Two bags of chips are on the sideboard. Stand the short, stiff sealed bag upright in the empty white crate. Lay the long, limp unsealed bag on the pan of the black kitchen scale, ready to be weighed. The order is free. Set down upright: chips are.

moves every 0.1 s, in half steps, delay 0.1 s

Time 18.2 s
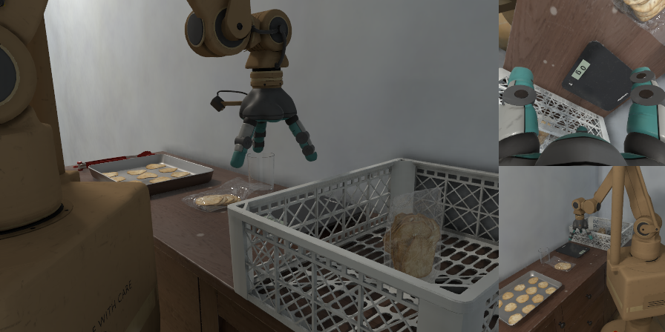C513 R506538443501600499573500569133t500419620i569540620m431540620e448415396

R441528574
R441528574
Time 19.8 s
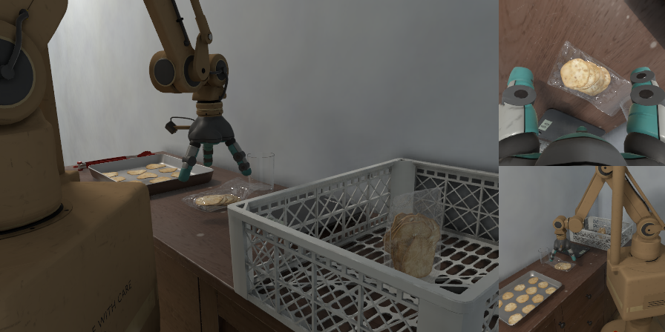C513 R477555479500600500572500569133t500419620i569540620m431540620e445426421

R498562503
R500558504
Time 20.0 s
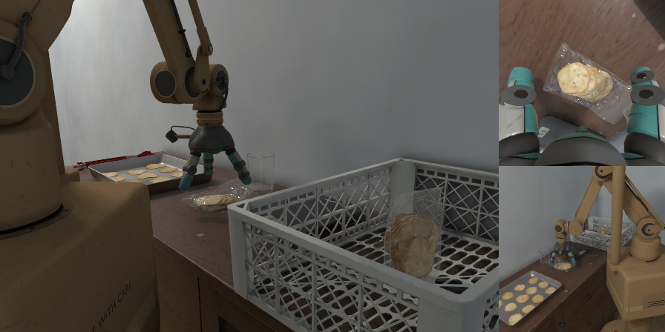C513 R477561479500600500572500569133t500419620i569540620m431540620e447429425

R501546503
R500534500
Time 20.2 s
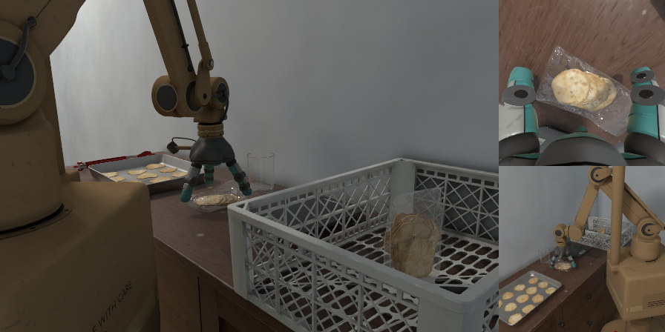C513 R477567480500600500572500569133t500419620i569540620m431540620e449434429

R498526499
R498514499
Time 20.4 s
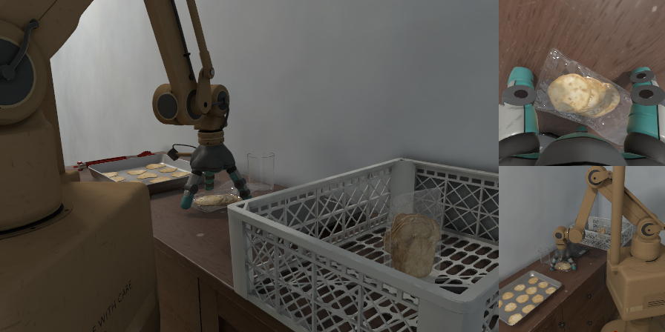C513 R477570480500600500572500569133t500419620i569540620m431540620e451437432

hold
hold
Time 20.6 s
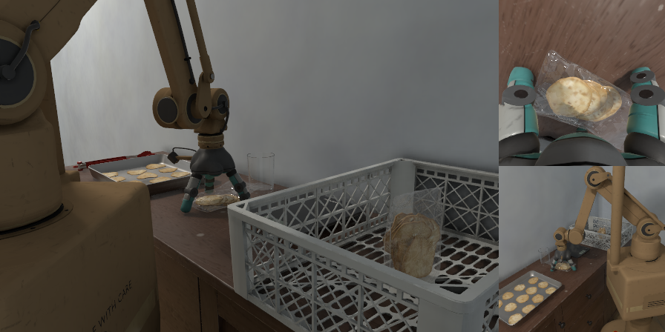C513 R477572480500600500572500569133t500419620i569540620m431540620e451438433

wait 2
Rt500504500i497498500m503498500
Rt500507500i494496500m506497500
Rt500510500i491495500m508495500
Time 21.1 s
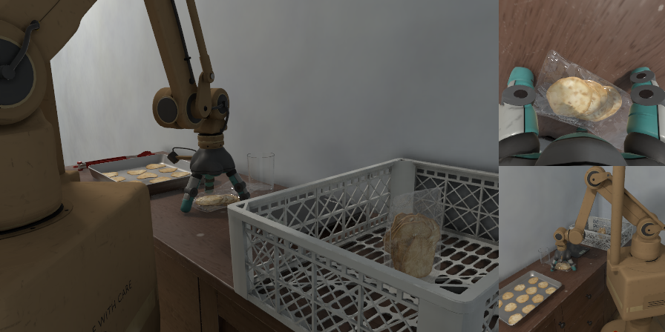C513 R477572480500600500572500569133t500420620i568540620m432540620e451438433

Rt500510499i491495499m509495499
Rt500510499i491495499m509495499
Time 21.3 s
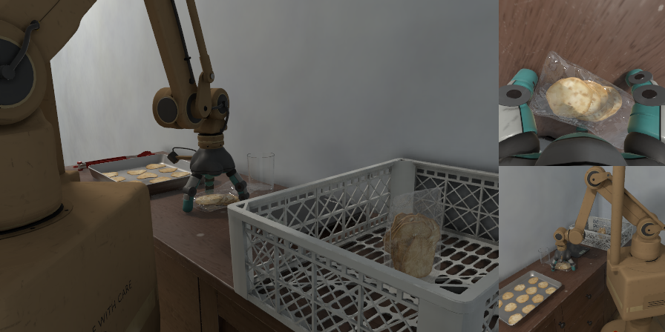C513 R477572480500600500572500569125t500427620i563536620m437537620e451438433

Rt500510500i491495500m509495500
Rt500511500i490494500m509495500
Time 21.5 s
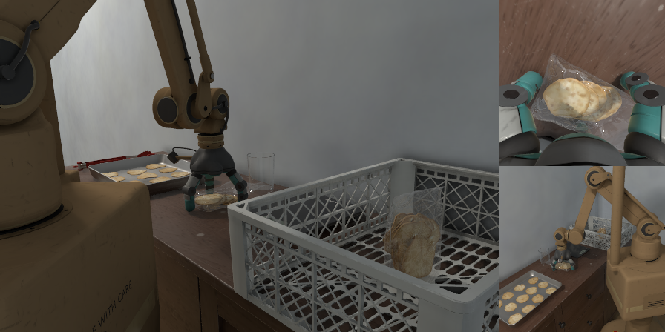C513 R477572480500600500572500569112t500433620i557533620m442533620e451438433

Rt500511500i490494500m510494500
Rt500511500i490494500m510494500
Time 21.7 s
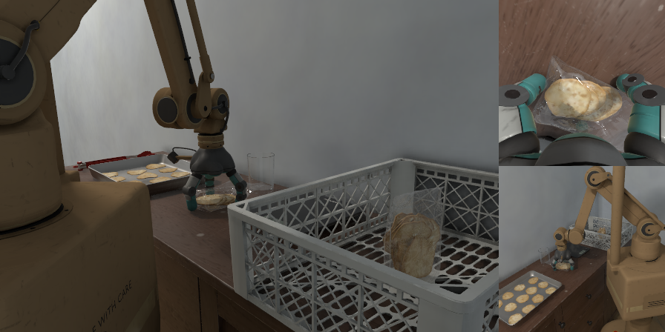C513 R477572480500600500572500569101t500439620i552530620m447531620e451438433

Rt500511500i490494500m510494500
Rt500512500i490494500m510494500
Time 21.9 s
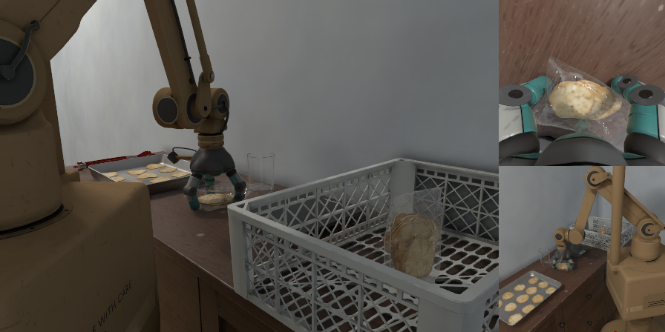C513 R477572480500600500572500569088t500446620i547527620m453527620e451438433

Rt500512500i490494500m510494500
Rt500512500i489494500m511494500
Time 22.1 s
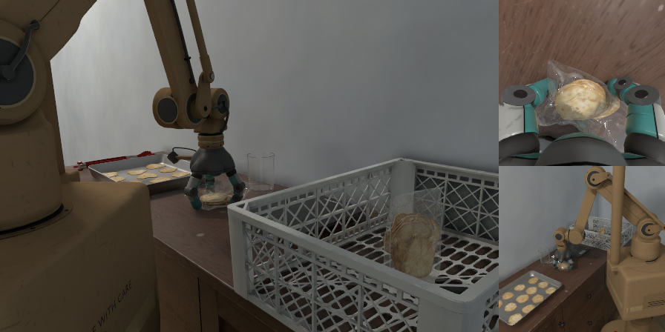C513 R477572480500600500572500569076t500452620i542524620m458525620e451438433

Rt500513499i498499499m501500499
Rt500504499i496498498m504497498
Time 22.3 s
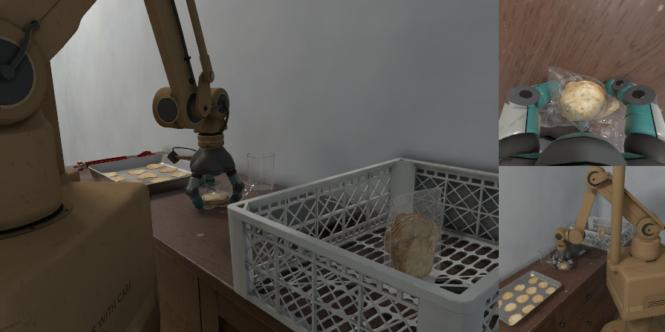C513 R477571480500600500572500569070t500458620i540523621m459524621e451438433

Rt500505498i491495497m509495497
Rt500506497i488493497m514492497
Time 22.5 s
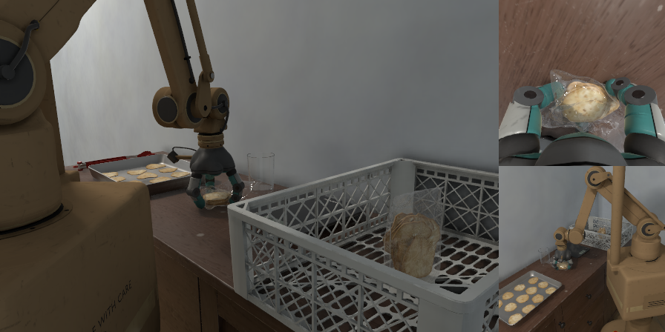C513 R477571480500600500572500569068t500462620i541523620m458524620e451438433

Rt500507497i487492496m514492496
hold
